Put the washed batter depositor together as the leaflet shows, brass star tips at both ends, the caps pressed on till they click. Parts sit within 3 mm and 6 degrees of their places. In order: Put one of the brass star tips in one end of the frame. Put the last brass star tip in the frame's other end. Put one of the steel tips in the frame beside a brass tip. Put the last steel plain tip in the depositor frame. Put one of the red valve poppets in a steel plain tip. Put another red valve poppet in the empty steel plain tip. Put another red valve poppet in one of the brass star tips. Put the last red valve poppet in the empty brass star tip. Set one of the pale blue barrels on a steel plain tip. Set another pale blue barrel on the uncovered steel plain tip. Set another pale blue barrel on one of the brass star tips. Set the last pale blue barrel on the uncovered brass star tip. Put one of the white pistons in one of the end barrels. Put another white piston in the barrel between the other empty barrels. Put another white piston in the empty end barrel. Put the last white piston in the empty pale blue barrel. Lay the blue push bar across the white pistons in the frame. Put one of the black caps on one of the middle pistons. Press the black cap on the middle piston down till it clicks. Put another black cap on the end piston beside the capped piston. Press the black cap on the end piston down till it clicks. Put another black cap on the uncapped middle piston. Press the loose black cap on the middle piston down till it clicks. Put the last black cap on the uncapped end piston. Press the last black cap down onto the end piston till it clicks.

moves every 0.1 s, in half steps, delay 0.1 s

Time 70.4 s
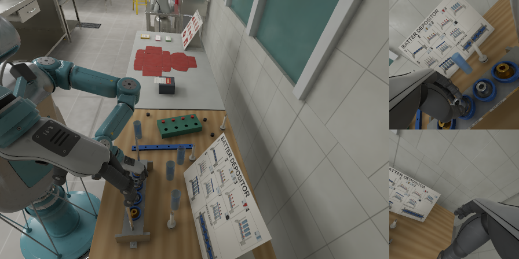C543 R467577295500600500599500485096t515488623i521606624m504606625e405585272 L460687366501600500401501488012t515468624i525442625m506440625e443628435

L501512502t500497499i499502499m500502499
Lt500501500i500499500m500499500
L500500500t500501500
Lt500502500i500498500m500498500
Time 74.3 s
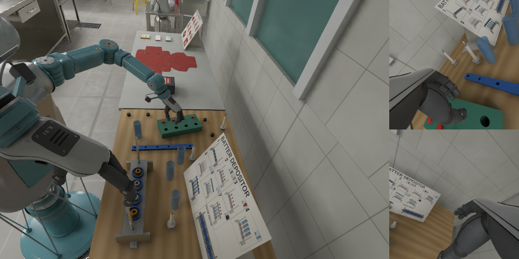C543 R467577295500600500599500485096t515488623i521606624m504606625e405584272 L489686464500600500406500534030t515476625i524431625m507430625e404618501

L498512584
L501508562502506499500
L501506533
L499502511
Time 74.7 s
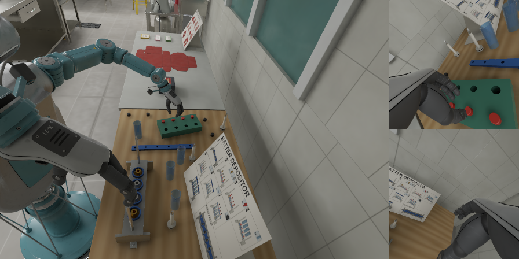C543 R467577295500600500599500485096t515488623i521606624m504606625e405584272 L489688480500600500408500539030t515476625i524431625m507430625e400618502

L500500500
hold
hold
L500530500
L499556498e518508491
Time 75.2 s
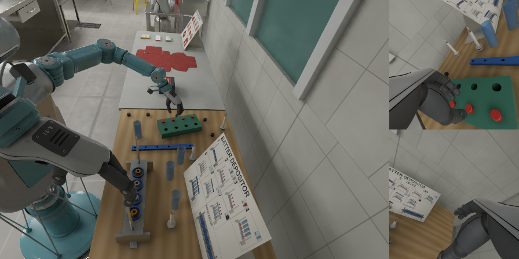C543 R467577295500600500599500485096t515488623i521606624m504606625e405584272 L489688480500600500408500539030t515476625i524431625m507430625e400618503

L499552498
L502530499500500500500t500496500i500502500m499503500
L498522501t500494500i500505500m499505500
L501516502t500494500m500505500
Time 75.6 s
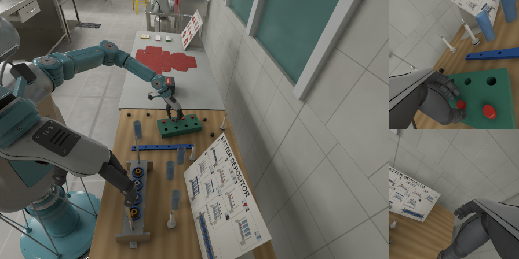C543 R467577295500600500599500485096t515488623i521606624m504606625e405584272 L489698480500600500408500539027t515474625i524432625m506432625e403620501

L500510500t500494500i500505500m500505500
Lt500495500i500505500m500505500
Lt500494500i500505500m500505500
L500500500t500494500i500505500m500505500
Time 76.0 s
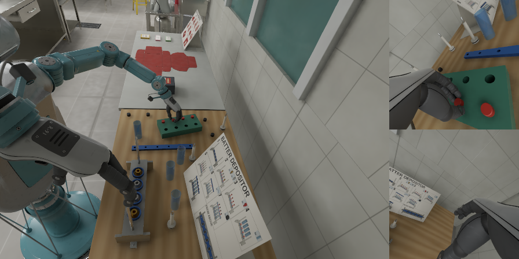C543 R467577295500600500599500485096t515488623i521606624m504606625e405584272 L489699480500600500408500540015t515468625i524438625m506438626e403621501

Lt500497499i500501500m500501500
Lt501493498i499502499m500502499
Lt501489496i499504498m500504497
Lt501488496i499505498m500505497
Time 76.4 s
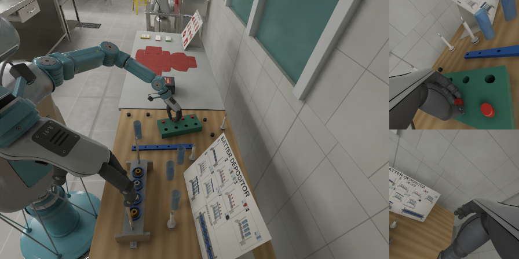C543 R467577295500600500599500485096t515488623i521606624m504606625e405584272 L489699480500600500408500540013t515467625i524439626m506439626e403621501

L500498500
L500496500
L502490499
L502484499
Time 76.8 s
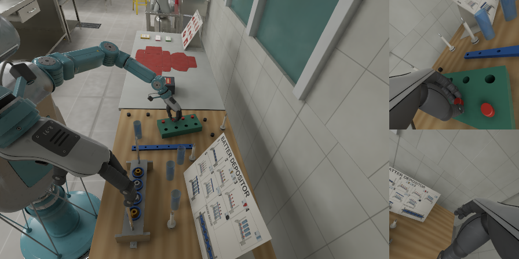C543 R467577295500600500599500485096t515488623i521606624m504606625e405584272 L489699480500600500408500539012t515466624i524439625m507439625e403621501

L500480500
L500478500
L500472500
L500470500
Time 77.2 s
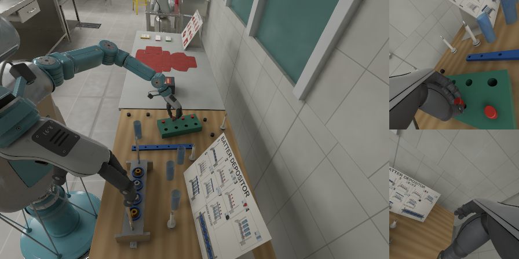C543 R467577295500600500599500485096t515488623i521606624m504606625e405584272 L489695480500600500408500539012t515466624i524439625m507439625e402619501

L500480500
hold
hold
hold
L499492480
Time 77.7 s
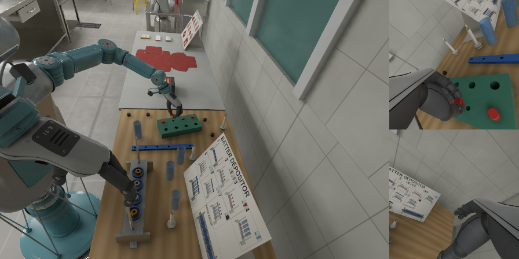C543 R467577295500600500599500485096t515488623i521606624m504606625e405584272 L489691480500600500408500540012t515466624i524439625m507439625e401618502

L495482454500498500500
L494474427500496500500
L492472409500494500500
L492470396498492501500
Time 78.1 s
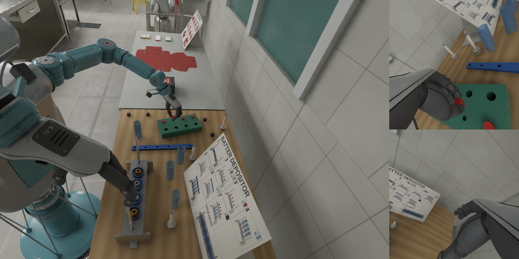C543 R467577295500600500599500485096t515488623i521606624m504606625e405584272 L488688471500600500408500538012t515466624i524439625m507439625e401617502

L491470392498492499500
L491470392498492499500e533494483
L489470393500492500500e541492476
L489472391500490500500e548494470
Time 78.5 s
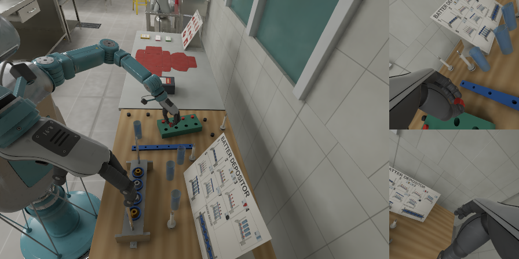C543 R467577295500600500599500485096t515488623i521606624m504606625e405584272 L486682449501600499406501533012t515466624i524439625m507439625e406617500

L487472392498490499500e552500463
L483476393498490499500e555498458
L481476393500490500500
L479476394500490500500
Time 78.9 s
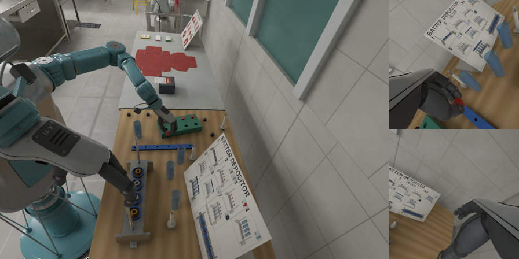C543 R467577295500600500599500485096t515488623i521606624m504606625e405584272 L483676427501600499404502526012t515466624i524439625m507439625e417616492

L477478392500490500500
L475480393500492500500
L473482393499492498500e557494420
L469482394499492498500e553492413
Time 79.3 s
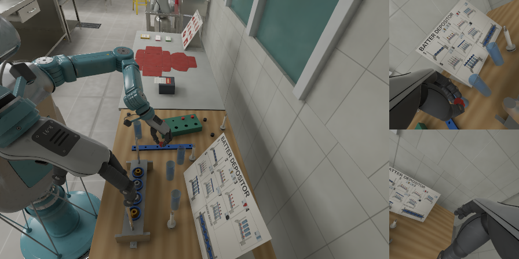C543 R467577295500600500599500485096t515488623i521606624m504606625e405584272 L479671404502600499402502520012t515466624i524439625m507439625e429616479

L464484394499492498500e549494406
L464486394500492500500e544496397
L463488396500492500500e536498397
L463494396500492500500e528502391
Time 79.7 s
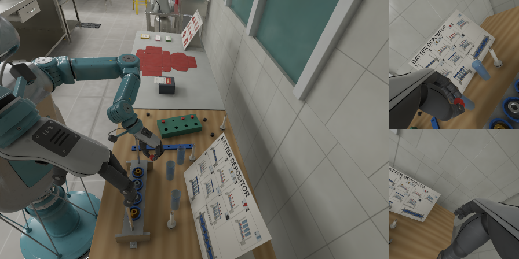C543 R467577295500600500599500485096t515488623i521606624m504606625e405584272 L472668382503600499401503514012t515466624i524439625m507439625e440615459

L461504397498492499500e519506387
L465522402499494498500e510514393
L470536415499496498500e501524406
L477554438500496500500e495534431
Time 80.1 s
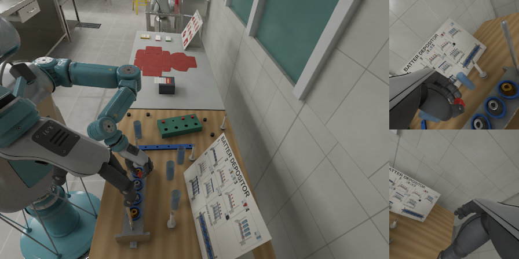C543 R467577295500600500599500485096t515488623i521606624m504606625e405584272 L464669361503600499400503508012t515466624i524439625m507439625e444616436

L485566461e494538454
L493564481
L498550494
L500534500
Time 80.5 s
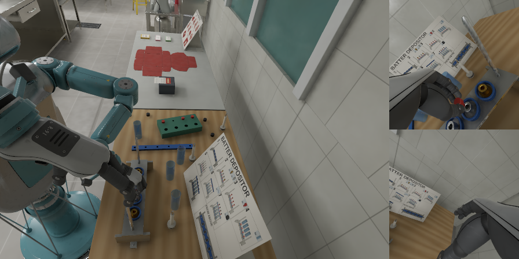C543 R467577295500600500599500485096t515488623i521606624m504606625e406585272 L461681351503600499400503506012t515466624i524439625m507439625e443623425

L499524502t501492498i499504499m500504499
Lt500497500i500501500m500501500
Lt500501500i500499500m500499500
Lt500501500i500499500m500499500
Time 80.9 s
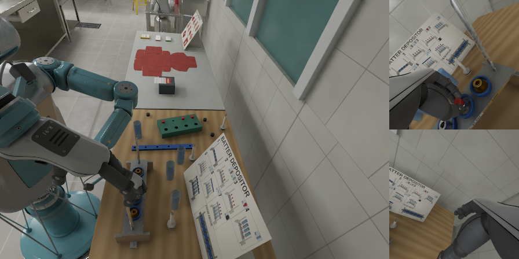C543 R467577295500600500599500485096t515488623i521606624m504606625e405585272 L461687351503600499400503506012t515466625i524439626m507439625e443626425

Lt500502500i500498500m500498500
Lt500502500i500497500m500497500
Lt500506500i500494500m500494500
Li500495500
